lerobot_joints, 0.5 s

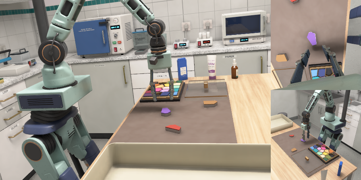R joints -20 28 -13 115 10 38 81, 458 74 81, 0 1 -100, -99 -17 0, 56. Torso joints 417. Base. Camera 683 -1064 447, -28 92 -27, 96 25 -12
{"j1.pos": -20.4, "j2.pos": 27.7, "j3.pos": -12.8, "j4.pos": 115.5, "j5.pos": 10.5, "j6.pos": 37.8, "j7.pos": 80.9, "grip.pos": 40, "t1.pos": 416.9, "forward.pos": 0.0, "left.pos": 0.0, "turn_left.pos": 0.0}

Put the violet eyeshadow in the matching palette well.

{"j1.pos": -15.9, "j2.pos": 30.2, "j3.pos": -14.9, "j4.pos": 114.1, "j5.pos": 12.4, "j6.pos": 36.7, "j7.pos": 80.6, "grip.pos": 40, "t1.pos": 416.9, "forward.pos": 0.0, "left.pos": 0.0, "turn_left.pos": 0.0}
